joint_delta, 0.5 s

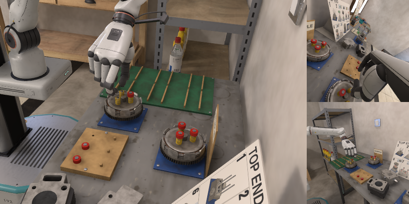R joints 22 23 78 -66 88 61, 599 -362 943, -2 -4 -100, -15 -99 5, 18, tips 24 39 155, 24 94 157, 9 62 105, -14 57 94, -30 55 85. Torso joints 335. Camera 804 -1033 1374, -12 82 -56, 98 17 5

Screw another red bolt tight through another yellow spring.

R617433623648188364499t500500500i500500500m500500500r500500500l500500500
